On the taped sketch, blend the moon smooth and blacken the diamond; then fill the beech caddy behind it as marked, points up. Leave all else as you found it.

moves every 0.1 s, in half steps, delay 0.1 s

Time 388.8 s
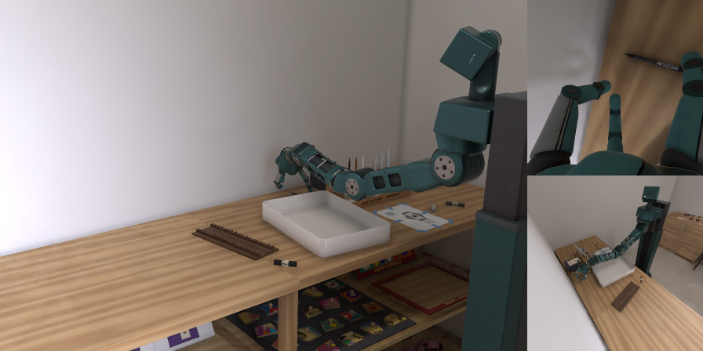C517 R519666778483584551529554421072t500484652i587551644m486508653e575638684

R496488497
hold
hold
Ri495497503
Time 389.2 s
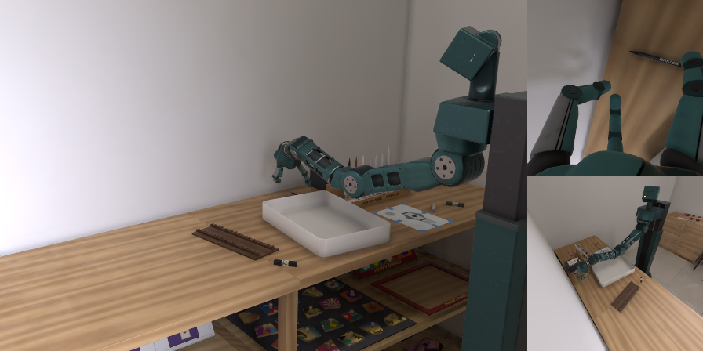C517 R518664777483584551529554421072t500484652i587551644m486508653e574638684

Ri489494506
Ri484491509
Ri484491508
Ri484491506
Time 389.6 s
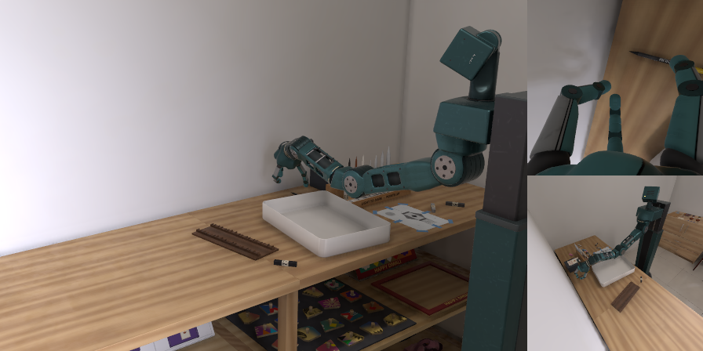C517 R518664777483584551529554421061t500484652i573542652m486508653e574638684

Ri484491505
Ri483490504
Ri483490503
Ri483490502
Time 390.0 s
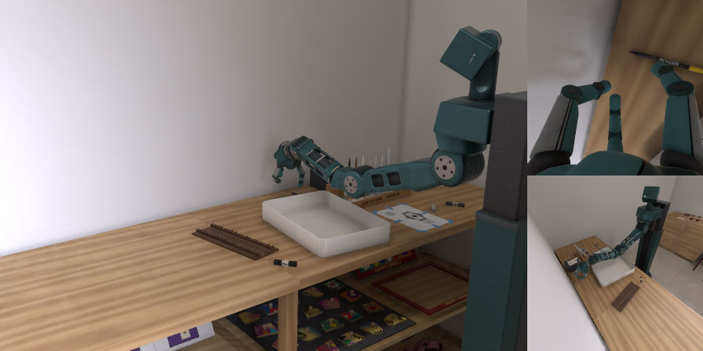C517 R518664777483584551529554421046t500484652i554531658m486508653e574638684

Ri483490501
Ri483490499
Ri484490498
R500500502499502504500i484491497
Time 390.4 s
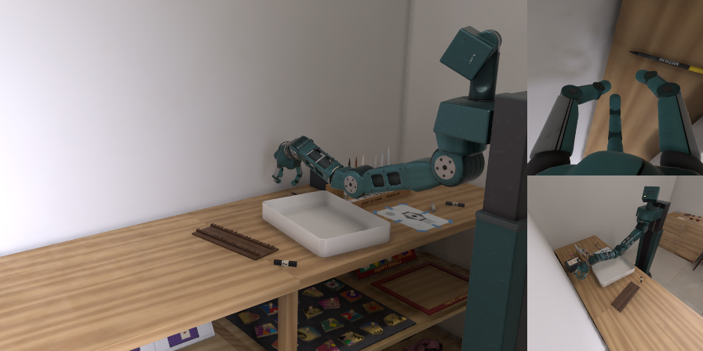C517 R518664777483584551529554421031t500484652i533519658m486508653e574638684

R502498509494516521500i484491496
R507494516488530541500i485491496
R507494518486540554500
R503496519484544562500
